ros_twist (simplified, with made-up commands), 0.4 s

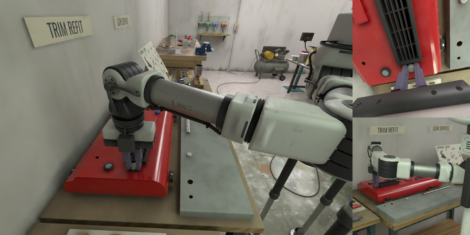R 772 191 936, 2 1 -100, -100 -5 -2, 15. Base. Camera 643 512 1275, 6 -86 -51, -100 -8 3

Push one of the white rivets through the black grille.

twist: {linear: {x: 0.000, y: 0.000, z: 0.061}, angular: {x: 0.00, y: 0.00, z: 0.00}}
gripper: {position: 0.000}
cmd_vel: {linear: {x: 0.000, y: 0.000}, angular: {z: 0.000}}
